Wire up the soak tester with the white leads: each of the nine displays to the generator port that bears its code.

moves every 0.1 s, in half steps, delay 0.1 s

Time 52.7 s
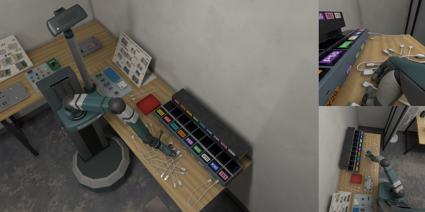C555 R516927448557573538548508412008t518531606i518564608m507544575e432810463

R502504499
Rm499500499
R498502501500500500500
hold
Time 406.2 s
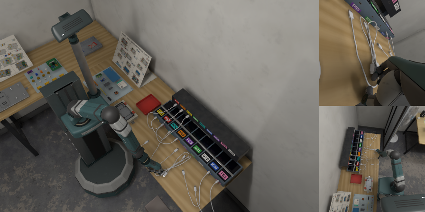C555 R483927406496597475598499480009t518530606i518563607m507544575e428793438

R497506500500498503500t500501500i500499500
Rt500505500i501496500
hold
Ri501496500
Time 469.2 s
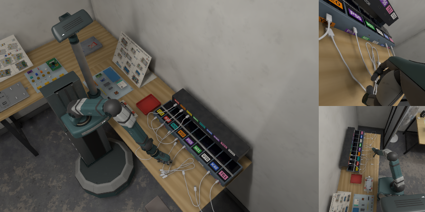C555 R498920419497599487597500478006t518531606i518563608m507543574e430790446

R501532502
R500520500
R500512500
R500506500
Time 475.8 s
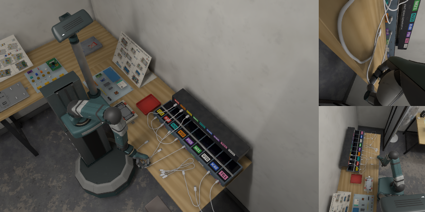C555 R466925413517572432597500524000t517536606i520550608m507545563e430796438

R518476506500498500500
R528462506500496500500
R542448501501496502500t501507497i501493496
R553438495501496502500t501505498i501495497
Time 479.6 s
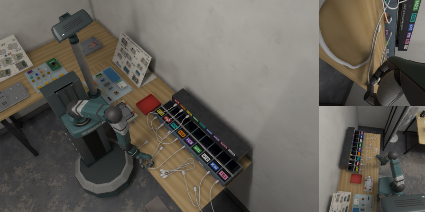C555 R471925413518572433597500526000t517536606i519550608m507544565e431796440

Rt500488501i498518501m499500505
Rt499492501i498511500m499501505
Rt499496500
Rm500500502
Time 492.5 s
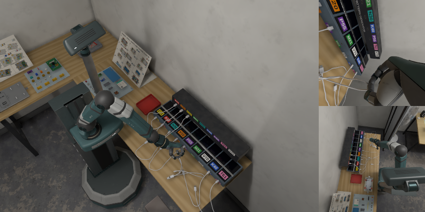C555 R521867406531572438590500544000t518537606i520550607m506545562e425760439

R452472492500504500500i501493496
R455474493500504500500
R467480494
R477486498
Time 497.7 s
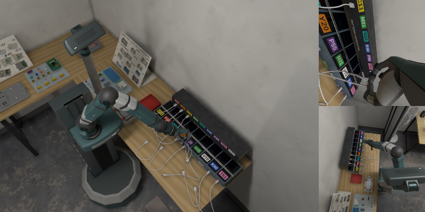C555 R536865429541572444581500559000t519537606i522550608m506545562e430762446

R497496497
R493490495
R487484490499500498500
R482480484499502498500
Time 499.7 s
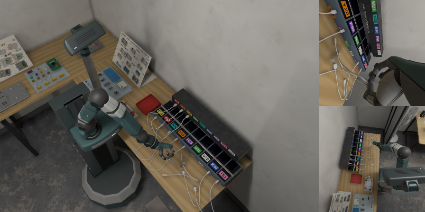C555 R507870405529572437591500541000t519537607i522550608m506545562e419757440

R478518482498506501500
R484510487500504500500
R492504494
hold
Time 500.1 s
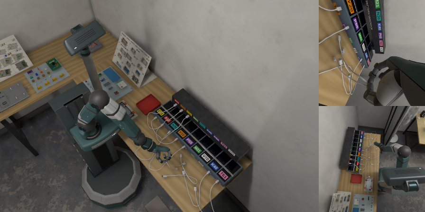C555 R502874402527572435592500538000t519538607i522550608m506545562e420758438

hold
hold
hold
hold
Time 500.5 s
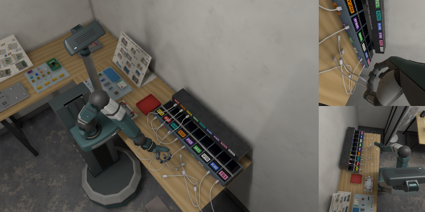C555 R502874402527571435592500538000t519538607i522550608m506545562e420758438

hold
R507494505
R515488509500498500500
R528478518500494500500
R537472526500492500500
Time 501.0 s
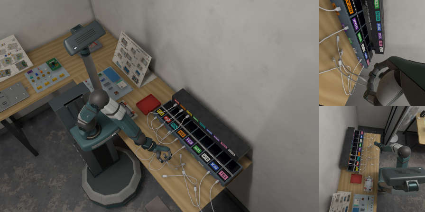C555 R504873403527572436592500539000t519538607i522550608m506545562e420758438

R543466534500490500500
R546464537501490502500
R544462539501490502500
R543462537502490499500
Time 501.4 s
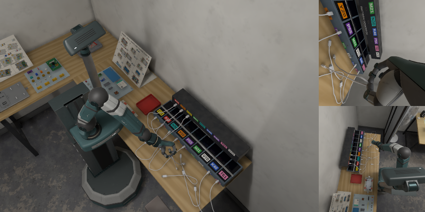C555 R512866409531572438589500545000t519538607i522550608m506545562e419757441

R539464535502492499500
R535466533502492499500
R523468528500494500500
R508470519500496500500
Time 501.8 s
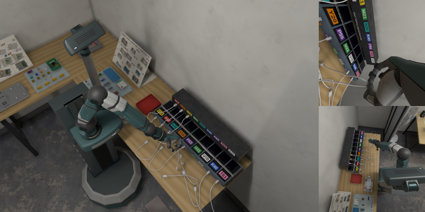C555 R521859416535572440587500550000t519538607i522550608m506545562e418756444

R489474509
R474480500
R463490496500502500500
R460498492500504500500
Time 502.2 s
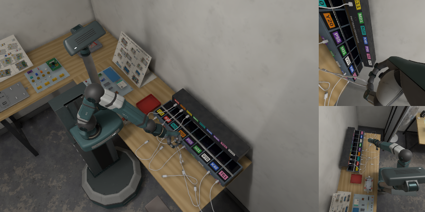C555 R519853418536572440586500551000t519538607i522550608m506545562e413754445

R461502490
R464502491500504500500
R471500493
R481500495
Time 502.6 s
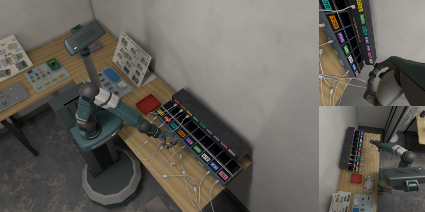C555 R511853417535572440587500549000t519538607i522550608m506545562e408752446

R492500496
hold
hold
hold
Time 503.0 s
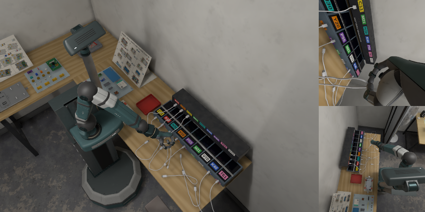C555 R509853416534572439587500549000t519538607i522550608m506545562e406751446

hold
hold
hold
hold
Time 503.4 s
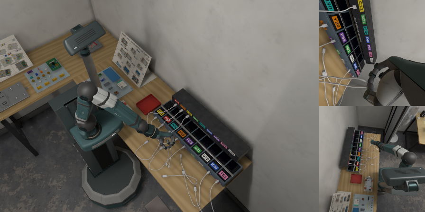C555 R509853416534572439587500549000t519538607i522550608m506545562e406751446

hold
hold
hold
hold
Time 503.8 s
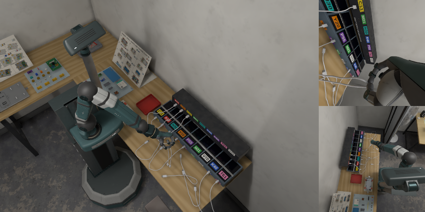C555 R509853416534572439587500549000t519538607i522550608m506545562e406751446

hold
hold
hold
hold
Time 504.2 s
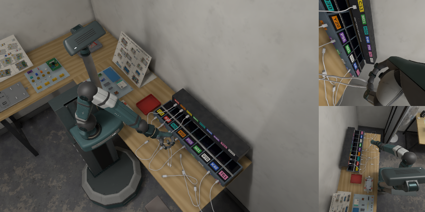C555 R509853416534572439587500549000t519538607i522550608m506545562e406751446

hold
hold
hold
hold
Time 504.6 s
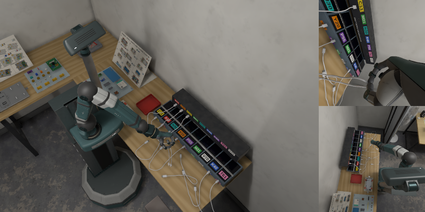C555 R509853416534572439587500549000t519538607i522550608m506545562e406751446

hold
R500504500
R501510502
R507516502
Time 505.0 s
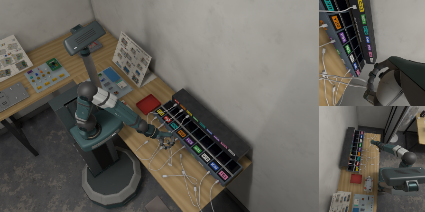C555 R509854416534572439587500549000t519538607i522550608m506545562e406751446

R513520503
R518522503
R524522501500498500500
R530518499
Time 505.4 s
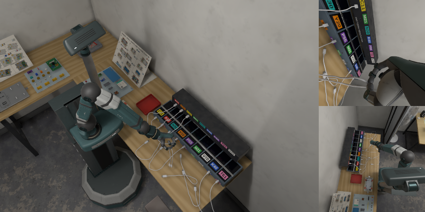C555 R511858416534572440587500549000t519538607i522550608m506545562e411753445

R534514498
R540512496
R543512496
R546512493
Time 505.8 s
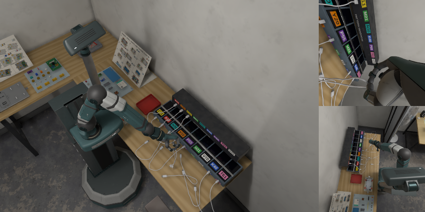C555 R518861416534572440587500550000t519538607i522550608m506545562e418756444

R547510495500498500500
R549510494
R547510495
R547512495
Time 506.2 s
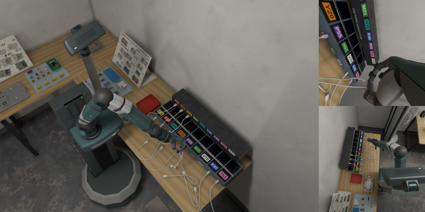C555 R528863414534572440586500550000t519538607i522550608m506545562e426760442

R545510495
R543510496
R542508497499498498500
R540510498
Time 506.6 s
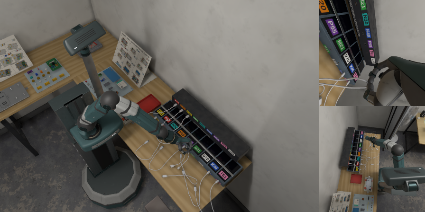C555 R539866413535572440586500551000t519538607i522550608m506545562e434766441

R539510497
R537510498
R536508499
R527506498
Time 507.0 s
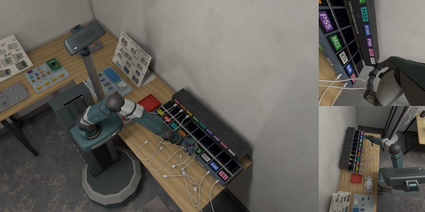C555 R546868412535572440586500551000t519538607i522550608m506545562e438770440

R517504499
R508500501
hold
hold
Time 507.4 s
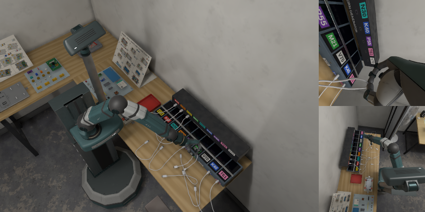C555 R550869412536572441586500552000t519538607i522550608m506545562e441772440

R500500500500500500500
hold
hold
hold
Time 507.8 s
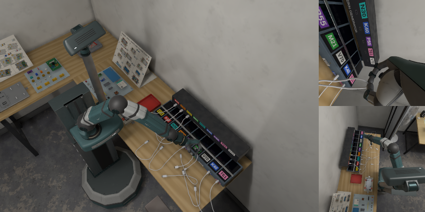C555 R550869412536572441586500552000t519538607i522550608m506545562e441772440

R503500500
R510500500
R518498500
R524498501500498500500
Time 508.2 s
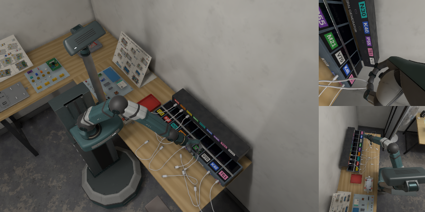C555 R552869412536572441586500552000t519538607i522550608m506545562e442773440

R527498501
R527498498
R523502494
R518504488499500498500
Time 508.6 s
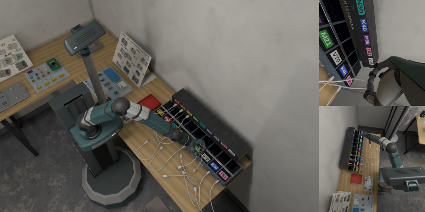C555 R557869412536572441585500552000t519538607i522550608m506545562e445776439

R512506483499502498500
R508506478
R501508473500504500500
R496510467500506500500
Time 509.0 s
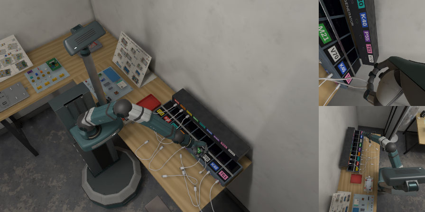C555 R560870408536572440586500551000t519538607i522550608m506545562e447779438

R494510464502506499500
R494508464500506500500
R492508465500506500500
R491508464500506500500
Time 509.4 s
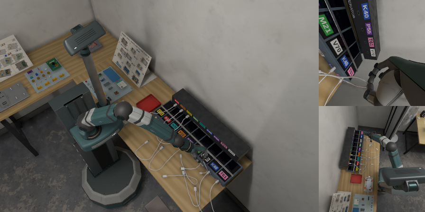C555 R558872401533572439588500547000t519538607i522550608m506545562e447780435

R491510461500506500500
R490512456500506500500
R488516453500508500500
R486516455500508500500
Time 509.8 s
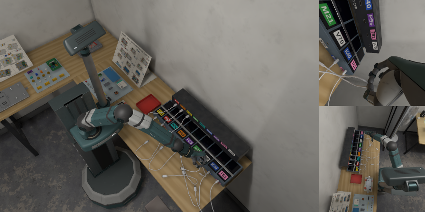C555 R556874393530572437590500543000t519538607i522550608m506545562e448782432

R485516453500508500500
R485518453500508500500
R485522456500508500500
R486524457499506498500
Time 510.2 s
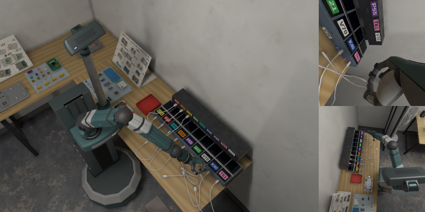C555 R553878383526572436593500538000t519538607i522550608m506545562e448784428

R486526460497506500500
R486532460500506500500
R488534463500506500500
R488536463500506500500
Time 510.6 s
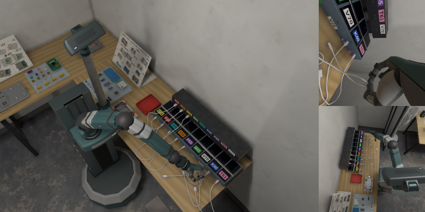C555 R551884375524572435594500534000t519538607i522550608m506545562e449787424

R487534465500506500500
R487532469500506500500
R489522478
R493514485
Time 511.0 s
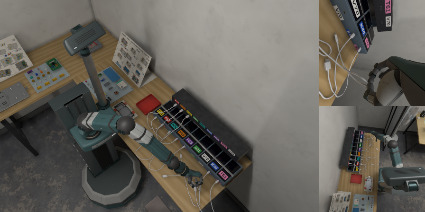C555 R548891369521572434595500530000t519538607i522550608m506545562e450792420

R496506493
hold
R499500498500500500500
hold
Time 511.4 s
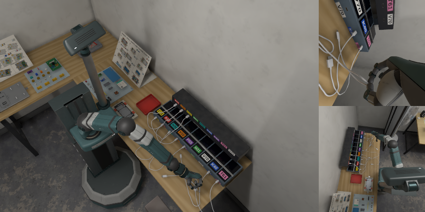C555 R548892367521572433595500530000t519538607i522550608m506545562e450793419

R500500500
hold
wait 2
R505500503
R511500507500498500500
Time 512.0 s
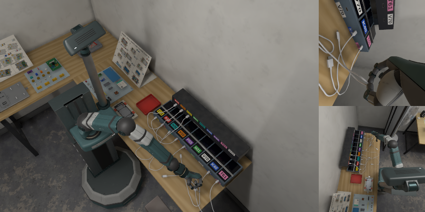C555 R548892367521572433595500530000t519538607i522550608m506545562e451793419

R521500514
R531500519500496500500
R538502521500494500500
R540502524500494500500
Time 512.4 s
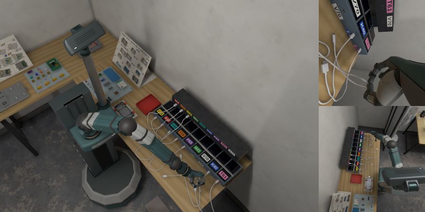C555 R553892370522572434595500532000t519538607i522550608m506545562e452795420

R540502527500494500500
R538502528500494500500
R534504526500494500500
R530510524
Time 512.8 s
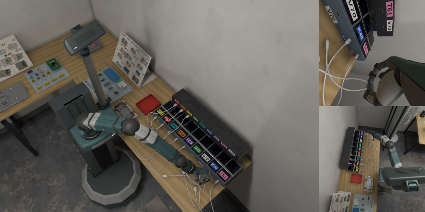C555 R561893375525572435593500536000t519538607i522550608m506545562e455800422

R522516521500496497500
R514522517
R509524514500498500500
R507528512500498500500
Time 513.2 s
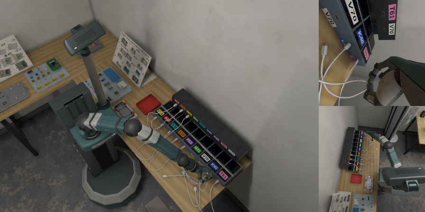C555 R565896379527572436592500538000t519538607i522550608m506545562e458804424

R506528511500498500500
R504524512500498500500
R502516509
R502510506
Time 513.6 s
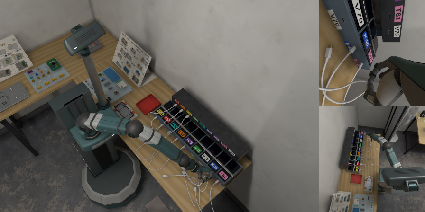C555 R566902381527572436592500539000t519538607i522550608m506545562e459808424

R501506502
hold
hold
hold
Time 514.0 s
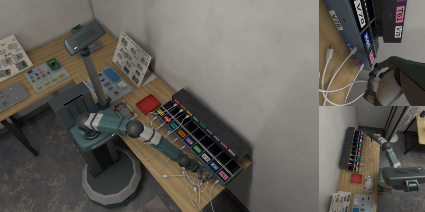C555 R566903382527572436592500539000t519538607i522550608m506545562e460810424

hold
hold
hold
hold
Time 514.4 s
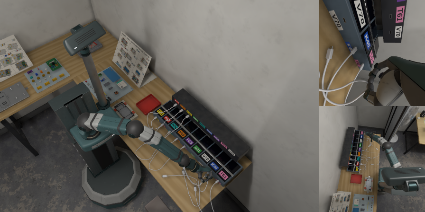C555 R566903382527572436592500539000t519538607i522550608m506545562e460810424

hold
hold
hold
R493502495
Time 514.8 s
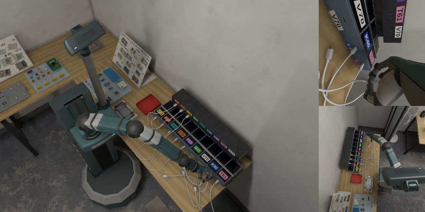C555 R566903382527572436592500539000t519538607i522550608m506545562e460810424

R487504487500502500500
R477506475500504500500
R469506466500506500500
R460508460500508500500
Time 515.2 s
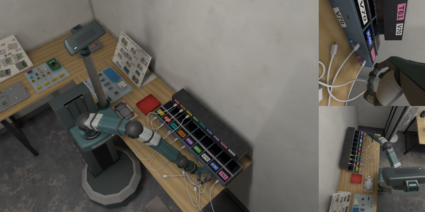C555 R563904378526572436593500537000t519538607i522550608m506545562e459809423

R457510457500508500500
R459512459500508500500
R463516461500508500500
R468520464500506500500
